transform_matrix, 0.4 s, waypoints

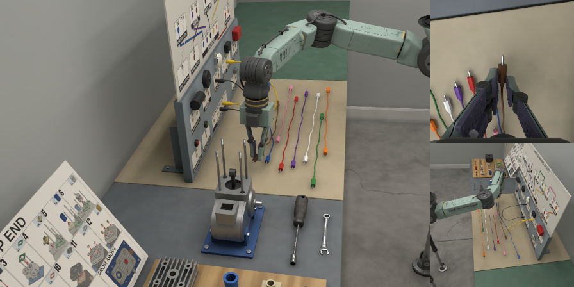R 726 338 66, 2 5 -100, 99 -13 1, 11. Base. Camera 513 1501 812, 24 -82 -52, -97 -23 -8
matrix: 0.133 0.991 0.016 0.726 0.990 -0.134 0.046 0.338 0.048 0.009 -0.999 0.066; gripper: 0.011
base: 0.000 0.000 0.000

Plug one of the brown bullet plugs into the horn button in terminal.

matrix: 0.589 0.794 0.149 0.746 0.771 -0.607 0.193 0.306 0.243 0.001 -0.970 0.073; gripper: 0.000
